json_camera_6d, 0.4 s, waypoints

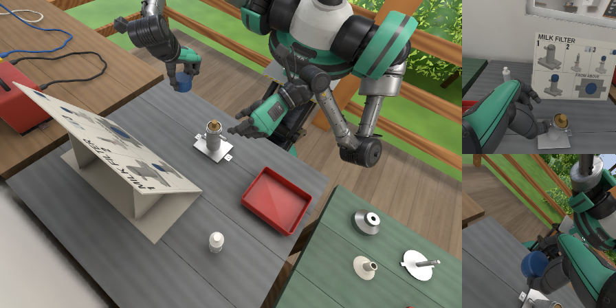R -145 -221 659, -9 54 83, 47 -72 52, 47, tips 15 15 124, 24 78 125, 6 77 125, -10 43 56, -22 42 51. L 12 -84 596, -70 13 70, 39 -75 53, 25, tips 15 -19 124, 16 -74 125, 6 -43 74, -10 -41 66, -22 -39 60. Base. Camera 1480, 9 -54 -83
{"right": {"position": [-0.145, -0.221, 0.659], "rotation": [-0.879, -0.436, 0.192, 0.469, -0.717, 0.516], "gripper": 0.047, "thumb": [0.015, 0.015, 0.124], "index": [0.024, 0.078, 0.125], "middle": [0.006, 0.077, 0.125], "ring": [-0.010, 0.043, 0.056], "little": [-0.022, 0.042, 0.051]}, "left": {"position": [0.012, -0.084, 0.596], "rotation": [-0.599, -0.644, -0.476, 0.388, -0.753, 0.531], "gripper": 0.025, "thumb": [0.015, -0.019, 0.124], "index": [0.016, -0.074, 0.125], "middle": [0.006, -0.043, 0.074], "ring": [-0.010, -0.041, 0.066], "little": [-0.022, -0.039, 0.060]}, "base": [0.000, 0.000, 0.000]}

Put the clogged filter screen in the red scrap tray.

{"right": {"position": [-0.146, -0.223, 0.659], "rotation": [-0.879, -0.436, 0.192, 0.469, -0.717, 0.515], "gripper": 0.032, "thumb": [0.017, 0.044, 0.118], "index": [0.022, 0.063, 0.122], "middle": [0.006, 0.063, 0.121], "ring": [-0.010, 0.042, 0.056], "little": [-0.021, 0.041, 0.051]}, "left": {"position": [-0.004, -0.096, 0.607], "rotation": [-0.584, -0.665, -0.466, 0.421, -0.739, 0.526], "gripper": 0.025, "thumb": [0.015, -0.019, 0.124], "index": [0.015, -0.074, 0.125], "middle": [0.006, -0.044, 0.074], "ring": [-0.010, -0.041, 0.066], "little": [-0.021, -0.039, 0.059]}, "base": [0.000, 0.000, 0.000]}
